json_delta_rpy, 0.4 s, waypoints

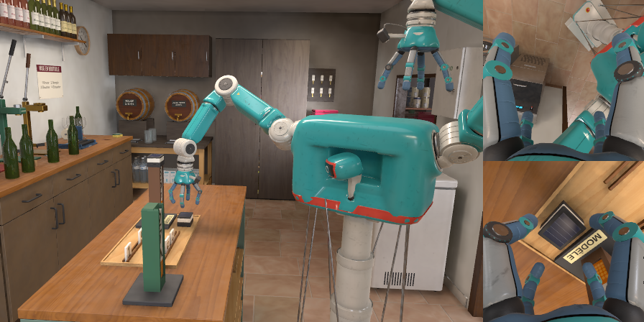R 183 -627 104, 0 0 -100, 51 -86 0, 79, tips 0 -46 123, 47 0 123, 0 46 123, -46 0 123. L 297 193 571, 0 0 -100, 0 -100 0, 126, tips 0 73 123, 73 0 123, 0 -73 123, -73 0 123. Base. Camera 1268 394 574, -80 -56 -20, -57 82 2

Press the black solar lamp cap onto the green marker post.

{"right": {"position": {"x": -4.4, "y": -3.4, "z": -28.8}, "rotation": {"roll": -0.4, "pitch": 0.2, "yaw": 0.7}, "thumb": {"thumb_x": 0.0, "thumb_y": -0.3, "thumb_z": 0.0}, "index": {"index_x": -0.4, "index_y": 0.0, "index_z": -0.2}, "middle": {"middle_x": 0.0, "middle_y": 0.3, "middle_z": 0.0}, "ring": {"ring_x": -0.3, "ring_y": 0.0, "ring_z": 0.0}}, "left": {"position": {"x": 1.0, "y": -0.2, "z": -0.2}}, "base": {"forward": 0.1, "left": 0.0, "turn_left": 0.0}}
